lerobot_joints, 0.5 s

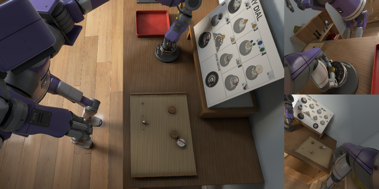R joints -22 114 116 134 114 -101 60, 311 -182 1201, 0 0 -100, 97 25 0, 96, tips 15 -12 123, 21 106 124, 4 106 125, -13 107 122. L joints 131 60 -113 65 136 -92 -110, 491 371 928, 1 0 -100, 34 94 0, 7, tips 18 -31 107, 18 -62 108, 6 -45 63, -10 -43 56. Torso joints 381. Base. Camera 531 -255 1732, -10 39 -92, 95 30 2
{"right_j1.pos": -22.0, "right_j2.pos": 113.7, "right_j3.pos": 116.3, "right_j4.pos": 133.5, "right_j5.pos": 113.8, "right_j6.pos": -101.1, "right_j7.pos": 60.1, "right_grip.pos": 100, "right_thumb_x.pos": 15.0, "right_thumb_y.pos": -12.0, "right_thumb_z.pos": 123.1, "right_index_x.pos": 21.1, "right_index_y.pos": 105.6, "right_index_z.pos": 124.2, "right_middle_x.pos": 4.0, "right_middle_y.pos": 106.3, "right_middle_z.pos": 125.3, "right_ring_x.pos": -12.5, "right_ring_y.pos": 106.7, "right_ring_z.pos": 121.6, "left_j1.pos": 131.3, "left_j2.pos": 60.1, "left_j3.pos": -113.2, "left_j4.pos": 64.8, "left_j5.pos": 136.2, "left_j6.pos": -91.9, "left_j7.pos": -110.1, "left_grip.pos": 8, "left_thumb_x.pos": 17.8, "left_thumb_y.pos": -30.8, "left_thumb_z.pos": 106.8, "left_index_x.pos": 17.8, "left_index_y.pos": -61.5, "left_index_z.pos": 108.0, "left_middle_x.pos": 6.0, "left_middle_y.pos": -44.6, "left_middle_z.pos": 62.9, "left_ring_x.pos": -9.8, "left_ring_y.pos": -43.2, "left_ring_z.pos": 55.7, "t1.pos": 380.6, "forward.pos": 0.0, "left.pos": 0.0, "turn_left.pos": 0.0}

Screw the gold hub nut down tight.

{"right_j1.pos": -21.9, "right_j2.pos": 113.7, "right_j3.pos": 116.4, "right_j4.pos": 133.4, "right_j5.pos": 113.8, "right_j6.pos": -101.2, "right_j7.pos": 60.0, "right_grip.pos": 100, "right_thumb_x.pos": 14.9, "right_thumb_y.pos": -12.0, "right_thumb_z.pos": 123.1, "right_index_x.pos": 21.1, "right_index_y.pos": 105.6, "right_index_z.pos": 124.2, "right_middle_x.pos": 3.9, "right_middle_y.pos": 106.3, "right_middle_z.pos": 125.3, "right_ring_x.pos": -12.6, "right_ring_y.pos": 106.7, "right_ring_z.pos": 121.6, "left_j1.pos": 128.8, "left_j2.pos": 53.1, "left_j3.pos": -111.6, "left_j4.pos": 58.3, "left_j5.pos": 131.5, "left_j6.pos": -103.4, "left_j7.pos": -126.8, "left_grip.pos": 0, "left_thumb_x.pos": 18.3, "left_thumb_y.pos": -33.7, "left_thumb_z.pos": 105.8, "left_index_x.pos": 17.9, "left_index_y.pos": -58.4, "left_index_z.pos": 106.9, "left_middle_x.pos": 6.0, "left_middle_y.pos": -44.2, "left_middle_z.pos": 63.2, "left_ring_x.pos": -9.8, "left_ring_y.pos": -43.3, "left_ring_z.pos": 55.7, "t1.pos": 380.5, "forward.pos": -0.1, "left.pos": 0.1, "turn_left.pos": 0.0}
